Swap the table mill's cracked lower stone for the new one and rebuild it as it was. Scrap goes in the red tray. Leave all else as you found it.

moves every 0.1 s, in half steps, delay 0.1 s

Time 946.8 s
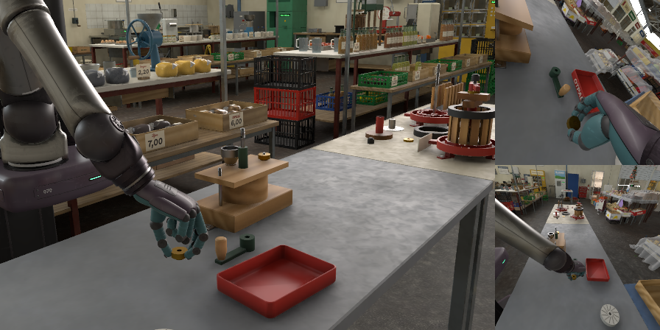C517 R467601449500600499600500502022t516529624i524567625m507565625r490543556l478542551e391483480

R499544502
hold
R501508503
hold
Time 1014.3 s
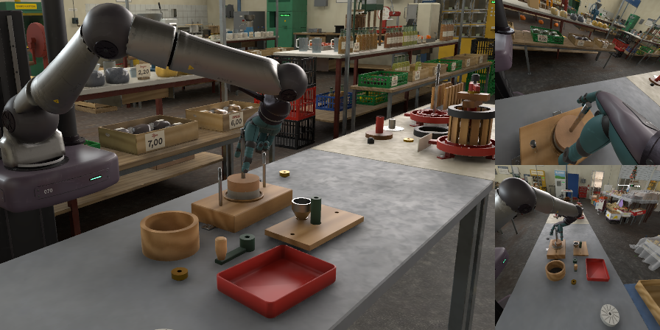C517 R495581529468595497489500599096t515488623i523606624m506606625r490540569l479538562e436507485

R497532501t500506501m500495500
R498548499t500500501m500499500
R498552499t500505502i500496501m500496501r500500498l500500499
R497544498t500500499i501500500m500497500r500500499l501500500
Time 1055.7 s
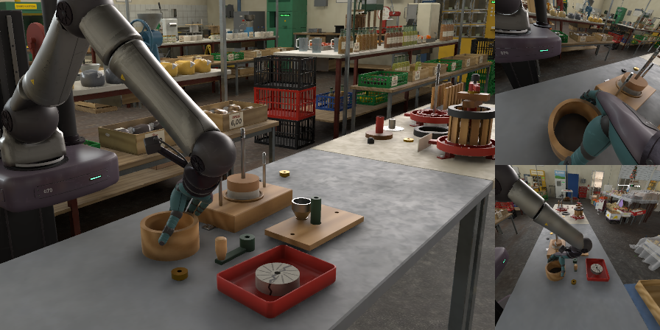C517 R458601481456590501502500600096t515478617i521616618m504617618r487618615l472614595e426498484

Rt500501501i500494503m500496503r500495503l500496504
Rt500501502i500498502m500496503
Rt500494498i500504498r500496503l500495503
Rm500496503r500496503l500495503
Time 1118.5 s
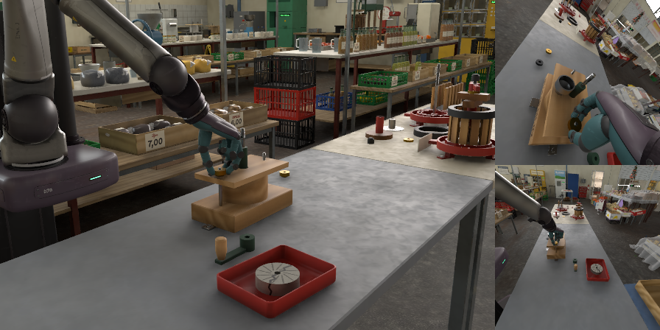C517 R482581513499600500593501537020t514527624i523562626m506564625r490543556l478542551e393472505

R498498499498550499500
R497498501498540499500
R497500501498536499500
R497500501500536500500
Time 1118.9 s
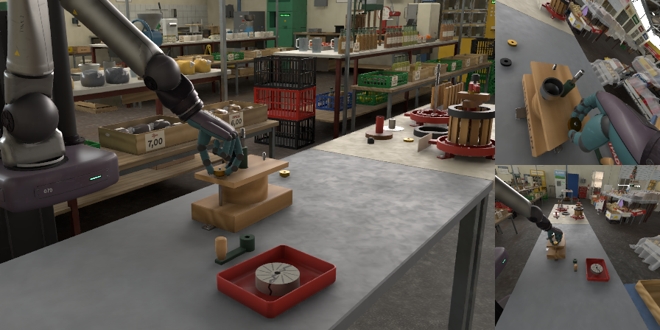C517 R482581513500600500600500504020t514528624i524563625m506564625r490543556l478542551e391469517

R498500499500536500500e502496543
R497498498500536500500
R497498498500538500500
R497498501500538500500
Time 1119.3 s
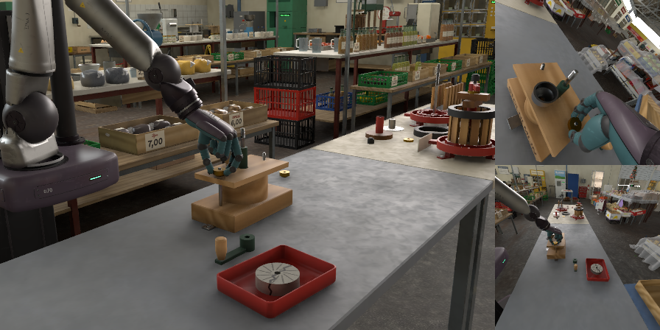C517 R482581513500600500598500482020t514528624i524563625m506564625r490543556l478542551e391468525

R497500501500538500500t505526491i498486495m499487494e507502546
R498498499500538500500
R497498498500538500500
R498498499500538500500
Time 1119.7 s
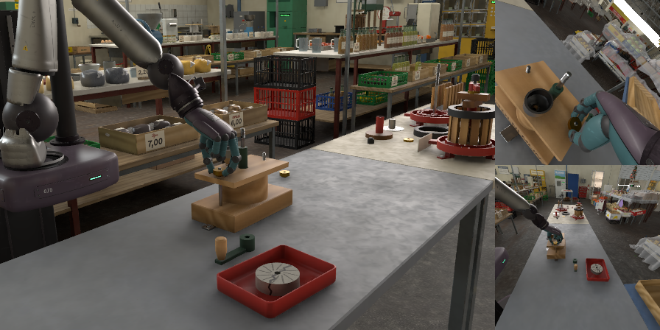C517 R482581513500600500592500460020t514528624i524563625m506564625r490543556l478542551e392469533

R497498501500538500500
R497500501500556500500
R498500499500584500500e532518563
R498498499498612499500
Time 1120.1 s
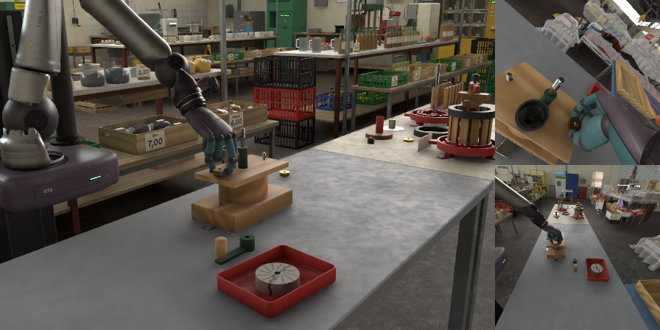C517 R482581513500600501577501436020t515528624i524563625m506564625r490543556l478542551e394470541

R497498498498630499500
R496498500498638499500
R497498501500640500500
R497500501502640501500
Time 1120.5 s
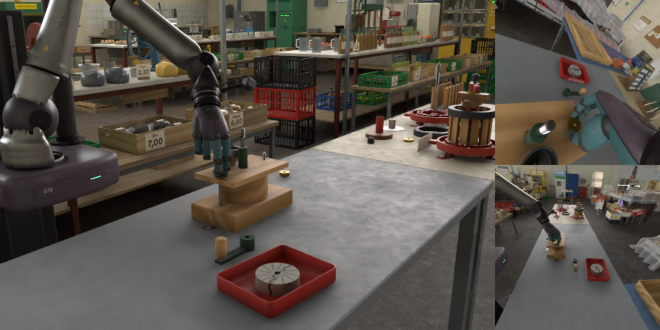C517 R482581513501600500509500400020t515528624i524563625m506564625r490543556l478542551e404476555

R497500501502640501500
R497500501502640501500
R497500501502642501500
R497500501502642501500
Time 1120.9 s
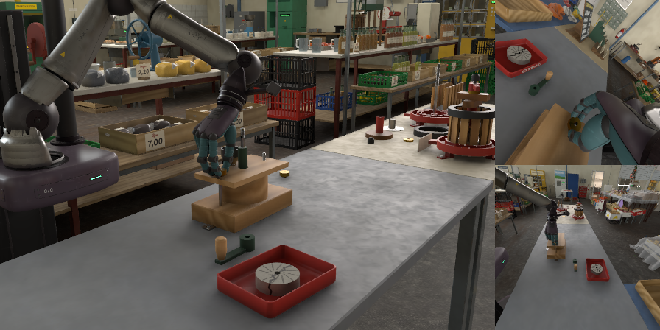C517 R482581513501600499430500428020t515528624i524563625m506564625r490543556l478542551e422488562

R497500501503640499500
R497498501503630499500
R497498501503606499500
R497498501502576501500
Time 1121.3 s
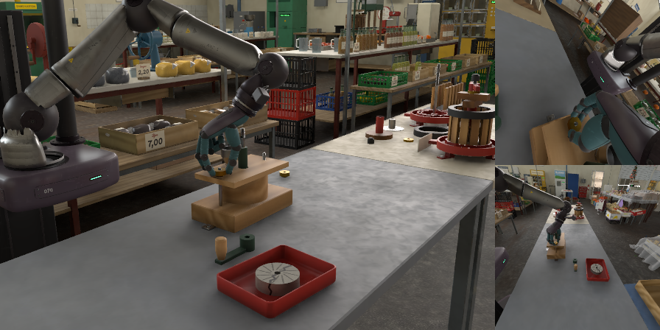C517 R482581513500600499400500503020t515528624i524563625m506564625r490543556l478542551e437498556

R497498501502542501500
hold
hold
hold
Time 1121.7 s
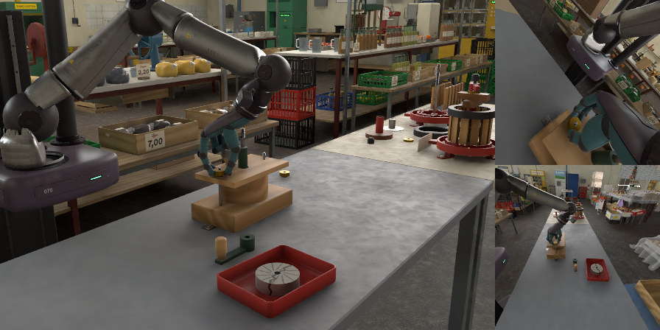C517 R482581513499600500404500529020t515528624i524563625m506564625r490543556l478542551e440499552

hold
Rt503523493i497488496m500489496
R497496501500496500500t501510498i499495499m500495499
R497494501500484500500t500499500i500501500m500501500
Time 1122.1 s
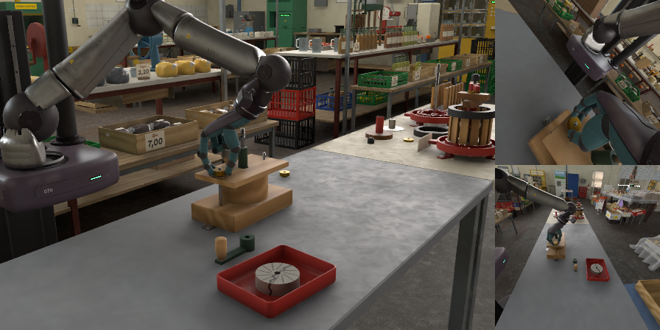C517 R482581513499600500404500529021t515527624i524563625m506564625r490543556l478542551e440499552

R497492501501470498500t500498500i501502500m500503500
R497486501501448498500t500496499i500504499m500505499
R497478501500432500500t499487499i500515499m500514499r500499504l501498502
R497476501498440499500t499487500i499515500m500512500l501498503
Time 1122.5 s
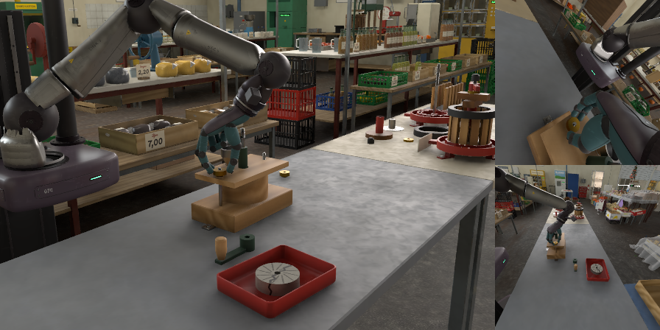C517 R482580513500600500400500508029t516523624i524567625m506568625r490543556l478542551e438498553

R497472501498458499500t500493500i499510500r501497504l500498505
R499450502500476500500r500499505l500499504
R502424508500480500500t500501500m500501500r500499505
R508394521500468500500i500499500r500500504l501500502
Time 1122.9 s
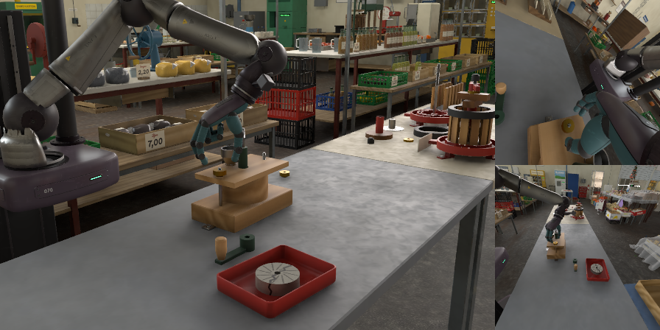C517 R482573514500600500402500482050t515514624i523580625m506579625r490540562l478539556e434494556

R517380538500446500500l501500502
R528386563500414500500
R538406581498388499500r500500501l500500502
R543434593498372499500
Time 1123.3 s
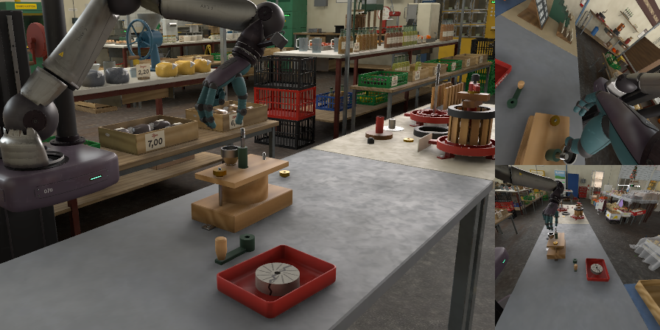C517 R486553521500600501415500447050t515514624i523579625m506579625r490540565l479539559e425488557

R545460597498366499500
R546484599500364500500
R546500599500362500500
R546514599500362500500
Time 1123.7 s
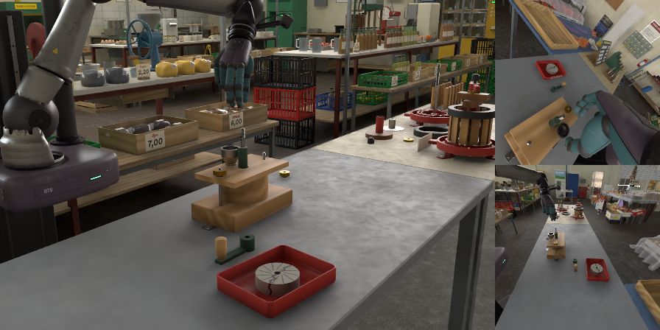C517 R495547538500600500481500402050t515514624i523579625m506579625r490540566l479539560e412481560

R546526599501362498500
R546538599501364498500
R547546598501364498500
R547556598501364498500
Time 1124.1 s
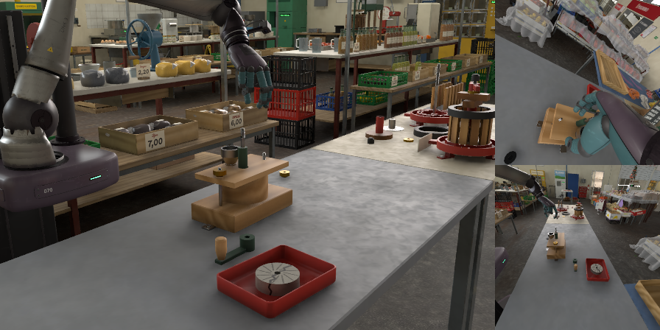C517 R503552556499600500561501421050t515514624i523579625m506579625r490540566l479539560e402475556

R545562597501364498500
R542568590504372498500
R541572583504378498500
R542580578504384498500
